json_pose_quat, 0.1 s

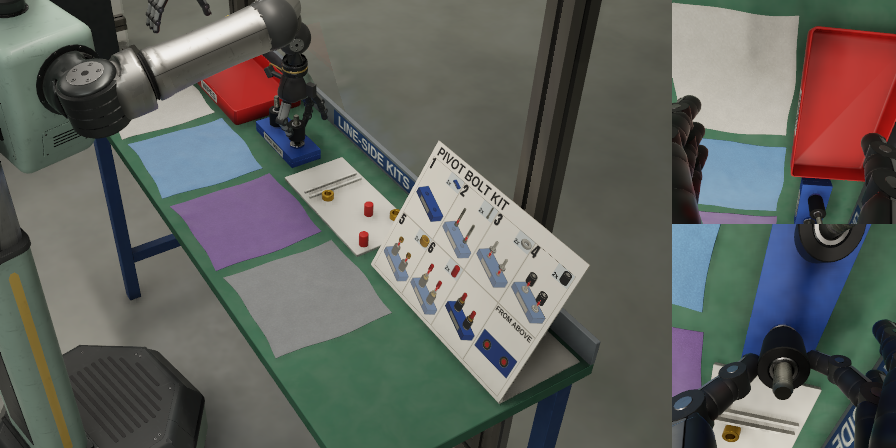R 620 -121 84, 0 0 -100, 99 16 0, 35, tips 0 -27 144, 23 78 145, 0 25 146, -23 78 145. L 597 302 221, -1 0 -100, 98 -20 -1, 126, tips 0 76 145, 23 -74 147, 0 -74 147, -23 -74 147. Base. Camera -494 -1448 1224, 52 56 -64, 73 -68 0
{"right": {"position": [0.620, -0.121, 0.084], "rotation": [0.000, 0.646, 0.763, 0.003], "gripper": 0.035, "thumb": [0.000, -0.027, 0.144], "index": [0.023, 0.078, 0.145], "middle": [0.000, 0.025, 0.146], "ring": [-0.023, 0.078, 0.145]}, "left": {"position": [0.597, 0.302, 0.221], "rotation": [0.001, -0.775, -0.632, 0.003], "gripper": 0.126, "thumb": [0.000, 0.076, 0.145], "index": [0.023, -0.074, 0.147], "middle": [0.000, -0.074, 0.147], "ring": [-0.023, -0.074, 0.147]}, "base": [0.000, 0.000, 0.000]}

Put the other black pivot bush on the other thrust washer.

{"right": {"position": [0.619, -0.121, 0.079], "gripper": 0.020, "thumb": [0.000, -0.015, 0.141], "index": [0.023, 0.079, 0.145], "middle": [0.000, 0.007, 0.140], "ring": [-0.023, 0.079, 0.145]}, "left": {"rotation": [0.002, -0.775, -0.632, 0.003]}}
